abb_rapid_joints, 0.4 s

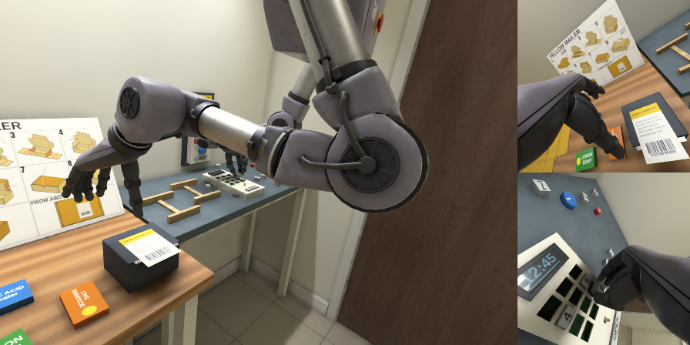R joints 11 -2 66 -34 -104 95, 355 -352 54, -37 8 -93, -20 -98 0, 20, tips 15 29 124, 22 64 126, 5 64 125, -12 42 57, -28 39 52. L joints -42 14 139 3 -60 12, 260 300 188, 0 0 -100, -100 0 0, 96, tips 15 12 123, 26 -105 124, 5 -106 125, -16 -106 122, -40 -102 103. Torso joints 698. Base. Camera -161 618 443, 38 -87 -32, -89 -43 13
T_ROB_R: MoveAbsJ [10.5,-1.6,66.1,-34.3,-103.8,94.8], vmax, fine, tool0;
T_ROB_R: g_MoveTo 20.0;
T_ROB_R: Set_thumb [14.9,29.3,124.3];
T_ROB_R: Set_index [22.0,64.4,125.6];
T_ROB_R: Set_middle [5.0,64.2,125.3];
T_ROB_R: Set_ring [-11.7,42.1,56.8];
T_ROB_R: Set_little [-27.5,39.2,52.3];
T_ROB_L: MoveAbsJ [-41.9,13.5,139.0,3.0,-59.8,11.8], vmax, fine, tool0;
T_ROB_L: g_MoveTo 96.0;
T_ROB_L: Set_thumb [15.0,12.0,123.1];
T_ROB_L: Set_index [25.9,-105.4,124.4];
T_ROB_L: Set_middle [5.0,-106.2,125.3];
T_ROB_L: Set_ring [-16.1,-106.3,121.7];
T_ROB_L: Set_little [-39.7,-102.0,103.2];
Set_torso [698.3];
Set_base [0.0,0.0,0.0];

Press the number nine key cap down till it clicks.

T_ROB_R: MoveAbsJ [10.6,-1.6,65.7,-34.2,-103.6,94.9], vmax, fine, tool0;
T_ROB_R: g_MoveTo 5.0;
T_ROB_R: Set_thumb [15.8,36.3,122.7];
T_ROB_R: Set_index [22.0,60.3,124.6];
T_ROB_R: Set_middle [5.0,60.7,124.2];
T_ROB_R: Set_ring [-11.5,42.1,56.7];
T_ROB_R: Set_little [-27.2,38.9,52.5];
